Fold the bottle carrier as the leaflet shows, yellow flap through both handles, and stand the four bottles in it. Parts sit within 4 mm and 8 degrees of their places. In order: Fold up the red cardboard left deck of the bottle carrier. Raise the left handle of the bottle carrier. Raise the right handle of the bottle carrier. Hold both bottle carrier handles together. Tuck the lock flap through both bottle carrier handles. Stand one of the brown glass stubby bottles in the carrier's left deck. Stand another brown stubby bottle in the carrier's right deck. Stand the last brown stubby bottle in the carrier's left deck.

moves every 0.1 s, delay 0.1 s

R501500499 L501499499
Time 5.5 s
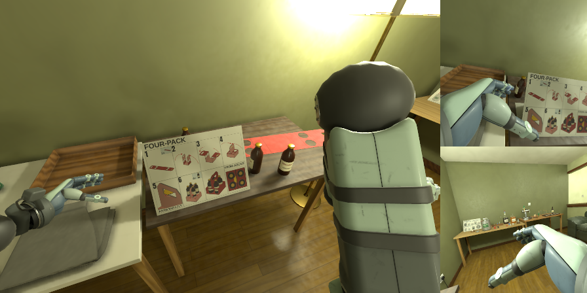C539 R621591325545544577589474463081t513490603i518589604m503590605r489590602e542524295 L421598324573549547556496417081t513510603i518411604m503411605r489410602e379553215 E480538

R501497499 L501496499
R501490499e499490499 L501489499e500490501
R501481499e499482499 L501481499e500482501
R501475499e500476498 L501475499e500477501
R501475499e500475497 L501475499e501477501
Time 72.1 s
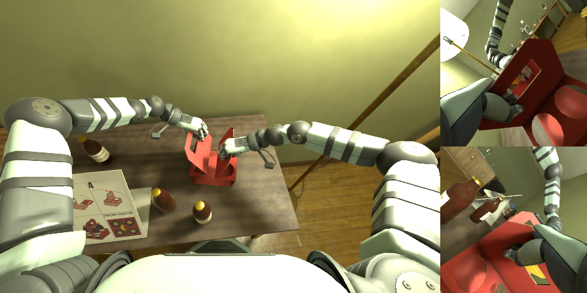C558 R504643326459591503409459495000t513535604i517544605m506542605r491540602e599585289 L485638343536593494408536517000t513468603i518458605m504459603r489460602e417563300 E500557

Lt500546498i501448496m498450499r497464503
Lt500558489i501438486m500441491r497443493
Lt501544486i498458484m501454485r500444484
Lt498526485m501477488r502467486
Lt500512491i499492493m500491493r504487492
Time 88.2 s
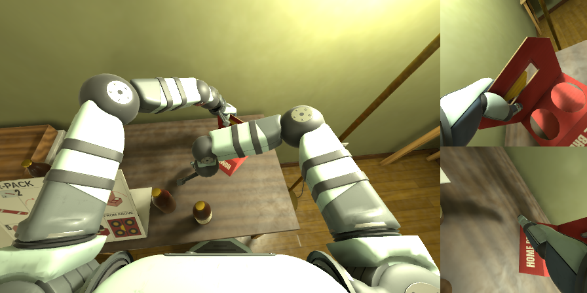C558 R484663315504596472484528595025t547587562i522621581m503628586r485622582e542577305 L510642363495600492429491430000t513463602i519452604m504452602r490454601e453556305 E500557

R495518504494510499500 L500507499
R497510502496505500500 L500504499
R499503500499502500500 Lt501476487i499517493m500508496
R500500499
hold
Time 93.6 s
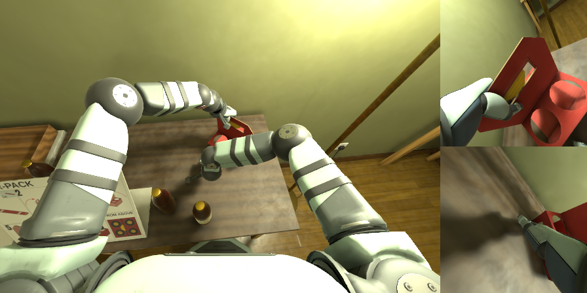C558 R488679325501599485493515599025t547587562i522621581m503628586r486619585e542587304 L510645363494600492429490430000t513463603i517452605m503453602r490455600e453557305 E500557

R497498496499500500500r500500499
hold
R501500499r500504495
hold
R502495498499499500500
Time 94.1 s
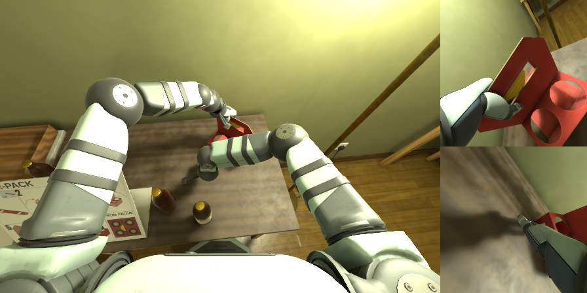C558 R487679324501599483493517598025t547587562i522621581m503628586r486618587e541587304 L510645363494600492429490430000t513463603i517452605m503453602r490455600e453557305 E500557

R503487496498497500500
R505475492496493499500
R507462487494489499500
R511453485494485499500e526468506 L499499499500502500500
R515453483495483499500e530469505 L498498498500504500500
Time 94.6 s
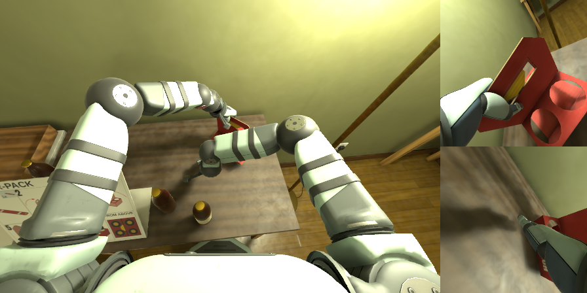C558 R489667320504597477482523596025t547587562i522621581m503628586r486619585e549576306 L510645363495600492429490430000t513463603i517452605m503453602r490455600e453557305 E500557

R523460482498481501500e540473501 L495497498500507500500
R532469481502478503500e554480496 L492496497500513500500
R539477481506475505500 L489494496500517500500t501475486m501507497r500501500
R543482480508473507500 L487493495500520500500
R545485481509474507500 L486492495500521500500
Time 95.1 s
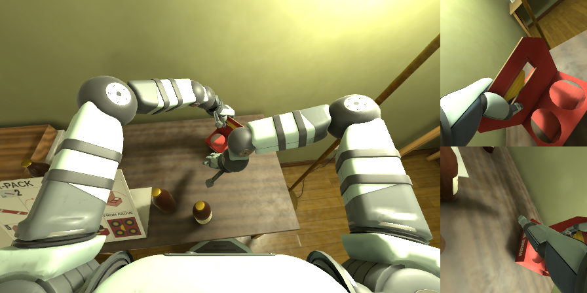C558 R505649311508598484445518582025t547587562i522621581m503628586r486620585e579566302 L506642362493600493416491447000t513463603i517452605m503453602r490455601e449555305 E500557

R545486484509474507500 L484494494500521500500
R544490494506476504500e570510452 L479495491500522500500
R542496509503478500500 L472496487500524500500
R540502523500481497500 L466497485500526500500
R537505531498483495500 L462500483499527500500
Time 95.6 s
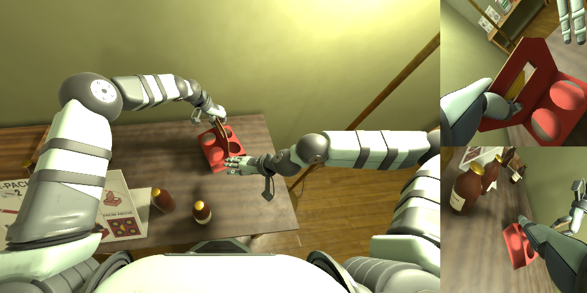C558 R527645310505600497415506552025t547587562i522621581m503628586r486620585e608569282 L495640359491600497402490485000t513463603i517452605m504453602r490455601e441554305 E500557

R530511535497486494500 L465502485499523500500
R520519535497490494500 L474503488500517500500
R508527534498494495500r499500500 L485504492500510500500
R498532534499496496500 L492506495
R493535533499498496500r500500499 L496507497
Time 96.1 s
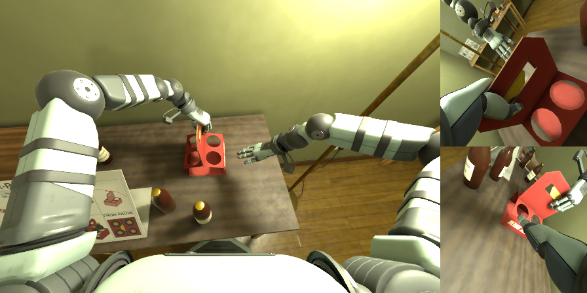C558 R539653326514599494408515535025t547587562i522621581m503628586r486620585e604569286 L483641353491600500402491516000t513463603i517452605m504453602r490455601e437553304 E500557

R491535532499499497500e465523525 L497507498
R492530527500499497500r500500499 L498505498
R495521519r500504495 L498504498
R497511511501499499500
R499504504
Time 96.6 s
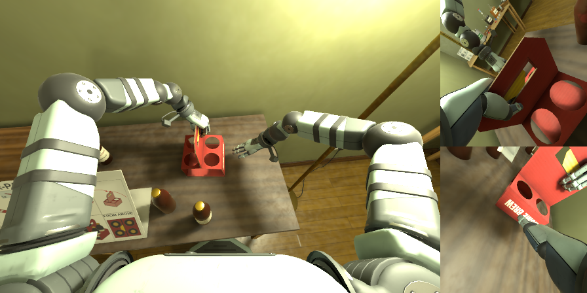C558 R536670342519598493407521532025t547587562i522621581m503628586r486618586e588578297 L481644352491600500402491516000t513463603i517452605m504453602r490455601e437554304 E500557

L500500498
hold
hold
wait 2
R499499498
hold
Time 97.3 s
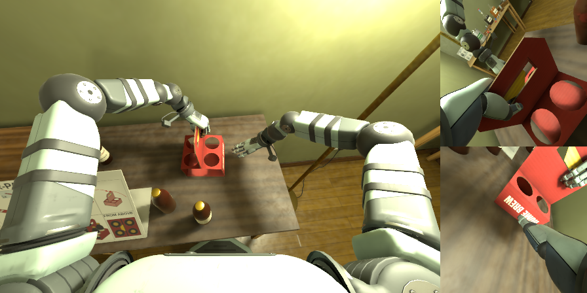C558 R536670343520598493407521531025t547587562i522621581m503628586r486619585e588578297 L481645352490600500402491516000t513463603i517452604m504453602r490455601e437554304 E500557

hold
hold
L502500498500500501500
L505500498500500502500
L508500498500500503500
L510500499500500504500
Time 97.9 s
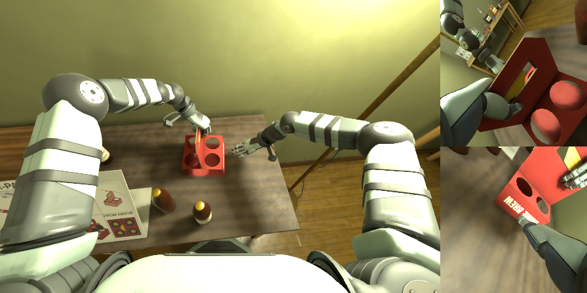C558 R536670343520598493407521531025t547587562i522621581m503628586r486620585e588578297 L483645352488599500402488516000t513463603i517452604m504453602r490455601e439554304 E500557

L510500499500500503500
L507500499500500502500
L503500499
hold
hold
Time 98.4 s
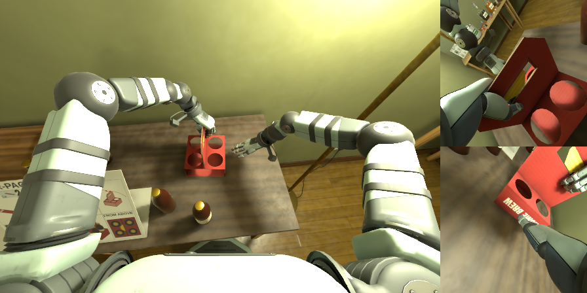C558 R536670343519598493407521531025t547587562i522621581m503628586r486620585e588578298 L486645352485599499403485516000t513463603i517452604m504453602r490455601e443554305 E500557

Rt503499501i500498501
Rt516484510i499492508m500495505r500501499
Rt518460526i497484515m500485513r501495504
Rt499437537i496478517m500474516r503483513
Rt463425533i497478514m500473513r503479514
Rt454440517i498484508m500480507r502481510
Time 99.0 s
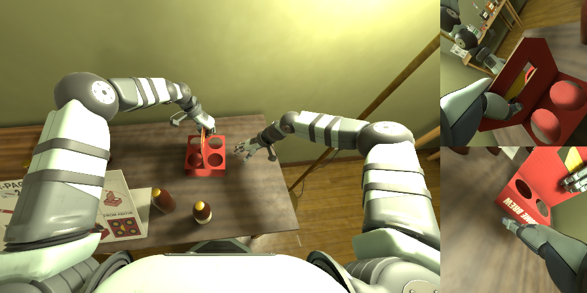C558 R536670343519598493407521531053t560539594i519601599m503608601r488609594e588578298 L486645352485599499403485516000t513463603i517452604m504453602r490455601e443554305 E500557

Rt465463503m500487503r501485506
Rt484483497
Rm500496500
R498497499500500502500t494505500i500498500m500495500r500495501
R496493498502499505500t495509501i500494500m500492500r500493500
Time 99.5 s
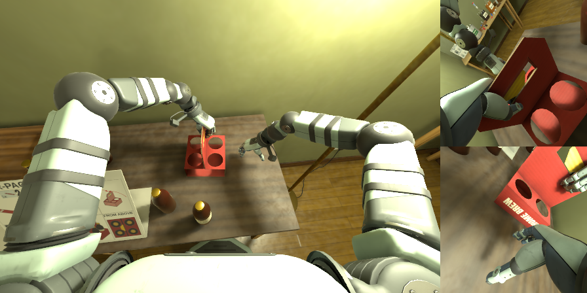C558 R536670343519598493407521531081t517490604i517586605m504590605r489590602e588578298 L486645352485599499403485516000t513463603i517452604m504453602r490455601e443554305 E500557

R491486496504496511500t497509501i500492500m500490500r500490500
R487479495506494518500t499507500i500493499m500490500r500490500
R483474495508493524500i500499499m500495500r500495500
R482472494509492526500m500499500r500496500
R481470495509492526500i500499500m500498500r500498500
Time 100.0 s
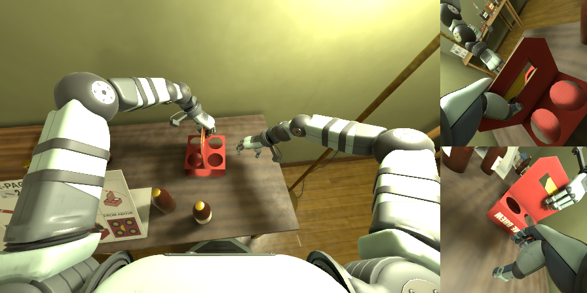C558 R528661341490599504403490523062t513502604i517577605m504578605r489578602e599580290 L486645352485599499403485516000t513463603i517452604m504453602r490455601e443554305 E500557

R480471495508492526500
R480472495509492526500e508519489
R480472495509492526500e504522491
R480472495509492526500e499523494
R480473495509491526500
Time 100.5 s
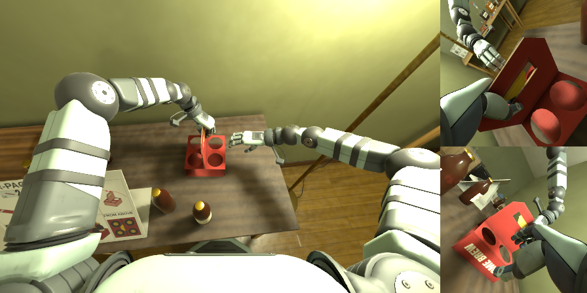C558 R517646340445583514417444504061t513503604i517576605m504576605r489576602e603589284 L486645352485599499403485516000t513463603i517452604m504453602r490455601e443554305 E500557

R480474495509491526500
R479474495509492526500
R476476497508493524500
R472480500506494519500
R468486503504496513500
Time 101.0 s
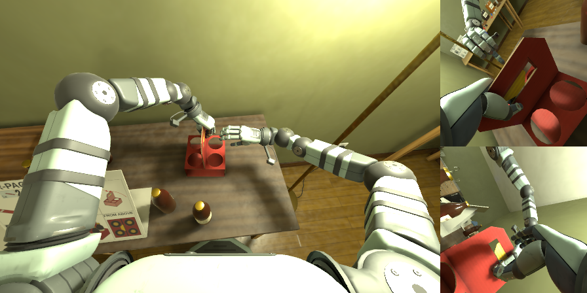C558 R506633338415551514447417485061t513503604i517576605m504576605r489576602e598600285 L486645352485599500403485516000t513463603i517452604m504453602r490455601e443554305 E500557

R465492505502498507500
R466498505
R471500504
R479501501
R486501499
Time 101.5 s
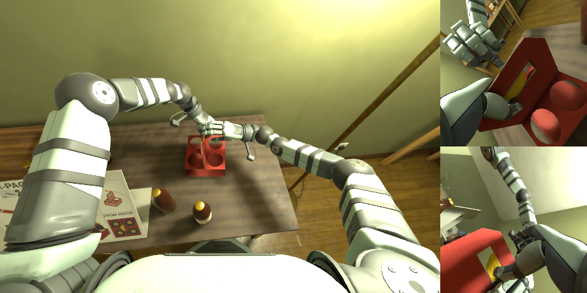C558 R489629341409540512459411479061t513503604i517576605m504576605r489576602e583606291 L486645352485599499403485516000t513463603i517452604m504453602r490455601e443554305 E500557

R493501499
R497500499
hold
Lt502475487m500508496r499502499
hold
R499499499
R497499499 Lt502475486r500501500
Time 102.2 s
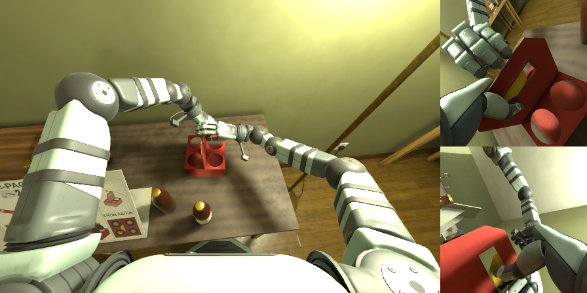C558 R486629341409540512458411480061t513503604i517576605m504576605r489576602e582606291 L486645352485599499403485516000t513464603i517452604m503453602r489455601e443554305 E500557

R495499499
R494499499
R494499498
R494499498
R494499499501499500500
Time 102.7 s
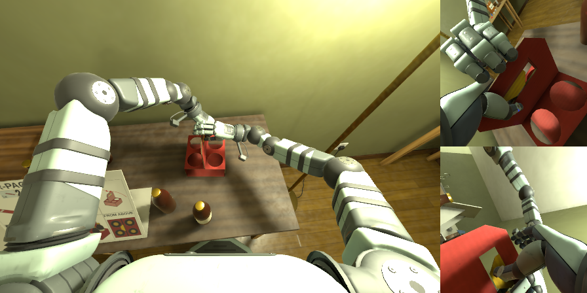C558 R483629341409540512458411480061t513502604i517576605m504576605r489576602e580607292 L486645352485599499403485516000t513464603i517452604m503453602r489455601e443554305 E500557

R493500499
R493500499t500502501
R494499498
R500499499 L500499499
R502499498
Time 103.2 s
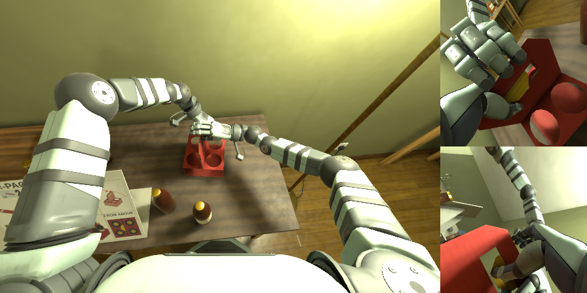C558 R481629341409540512458412479062t512501605i517576605m504576605r489576602e578606293 L486645352485599499402485517000t513464603i517452604m503453602r489454601e443554305 E500557

Rt500503500
Rt500503500
hold
R499499499
Rt501501500i500502500m500502500r500502500 Lt501478488i500514493m501506496
R501499498t501497500i500505500m500505500r500505500 Lt500490496i500506498m500503499r500501500
R504498498t500492500i500509500m500508500r500509500 Lt500501500i500499500m499500500r500499500
R508498498t500488499m500510500r500509500 L500499498m500499500
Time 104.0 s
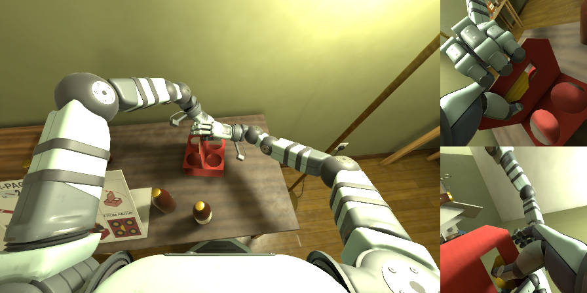C558 R482629341409540512459412479066t513500605i517579605m504579605r489580602e579606292 L486645352485599499403485517000t513464603i517452605m503453602r489454601e443554305 E500557

R511498499t500492499i500506499r500507500 Lr500499500
R513499499 Lt500500499i500500499m500499500r500498500
R514498498500500501500 Lt500502500i500498500m500498500r500497500
R515498498 Lt500508500i500493500m500493501r500492500
R514498498 L499498499t500516501i500489501m500488502r500491500
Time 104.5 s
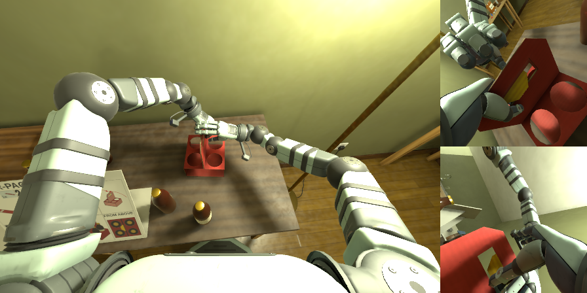C558 R488629340409539512459411479081t513491604i517587605m504588605r489588602e584606290 L486645352485599499403485516005t513467603i517449604m503451602r489451601e443554305 E500557

R514498499 L499497499t500521500i500488501m500486502r501490501
R514497499500501499500 L499495499i501488501m500486502r501489501
R514492498500501495500 L500488498t500511500i501489500m500487501r500488501
R514487498500500491500 L500478498t500509501i501489500m501488501r500487500
R514482499500500488500 L500467498t500510501i500489500m501488500r500487500
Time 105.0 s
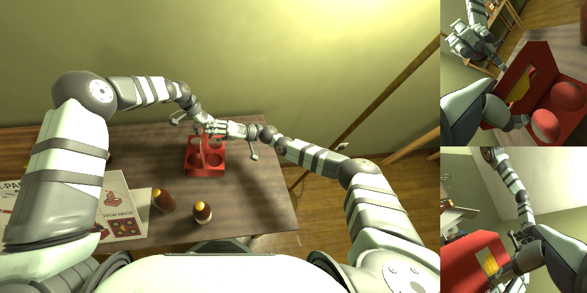C558 R496626340411543513455413479081t513491604i517587605m504588605r489588602e591600289 L486642352485599499403485516047t513490604i518431606m503430605r489434603e442551303 E500557

R514479498499500486500 L500461498t500510500i500489500m500488500r500487500
R514478498499500485500 L499460499500499499500t500510500i500491500m500489500r500488500
R514479498498502485500 L498462498500497499500t500511499i500492499m500489499r500490499
R511484499495508489500 L495469498500490498500i500493498m500493499r500493499
R508488498490515494500e518492486 L492477497500482497500i500496499m500497500
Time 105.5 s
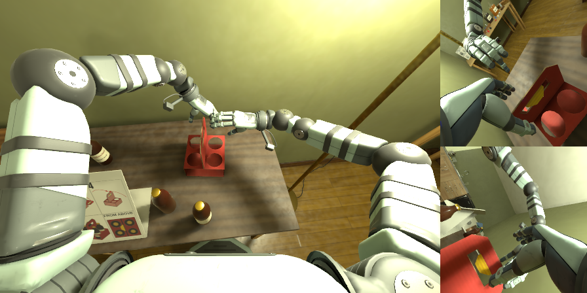C558 R504617340424564513435426483081t513491604i517587605m504588605r489588602e601582288 L486623352485599499402486513080t512506604i518415605m503412605r489415602e439539299 E500557

R506492498487522499500 L488486496500474495500i500499500m500501500r500498500
R504495498485527502500 L486492495500468494500m500502500
R502496498484530504500 L485495494500465493500m500502500
R502496499483531504500 L485496494500465493500e467496485
R503497499483531504500 L485496494500465493500
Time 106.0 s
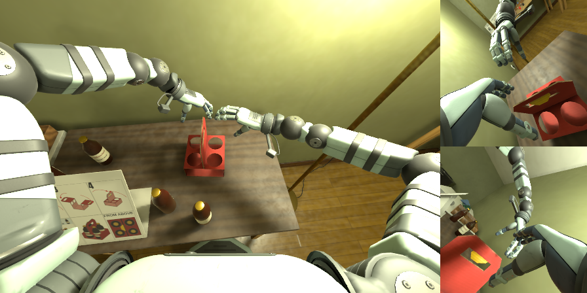C558 R507614340433569528439428531081t513491604i517587605m504588605r489588602e610584279 L480617350497600494408495462081t512509604i518413605m503412605r489412602e422533291 E500557

R503497500484531504500 L485496494500465494500
R502497500484531504500 L485495495500465494500
R503497500484530504500 L486496495500465494500
R503497500484529503500e490498513 L487496494500467494500
R502498500484527503500 L488496494500469494500
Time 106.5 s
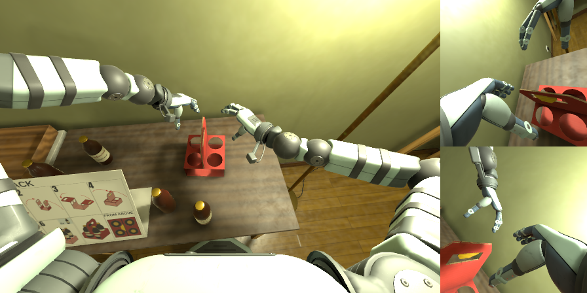C558 R509613341446575539474441577081t513491604i517587605m504588605r489588602e609584280 L473615348512599497449503414081t512509604i518413605m503412605r489412602e413529284 E500557

R501497499487523502500 L489496495501473495500
R501497500491518502500 L491497496500480496500
R502498500493515501500 L494497497500484497500
R502500500493513501500e468482527 L495498497500486498500
R502498500493513501500 L495498497500486498500
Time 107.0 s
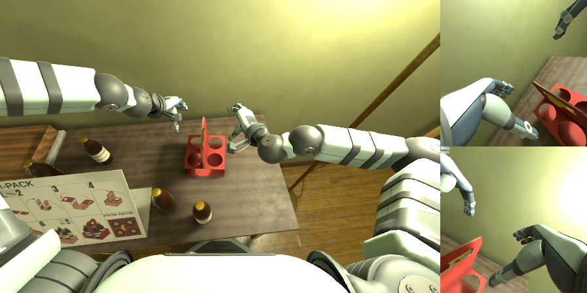C558 R510612341457580541506457590081t513491604i517587605m504588605r489588602e597576292 L468613347520598504487506401081t512509604i518413605m503412605r489412602e413527281 E500557

R501498499492513501500e453465527 L494498496500486497500
R500498499491514502500e449438520 L494497496500484497500e506497502
R502498500491516501500e449427510 L493498496500483497500
R505498501491517500500e452437500 L493498495500482497500
R505497500490520502500e455450495 L493496495500479497500
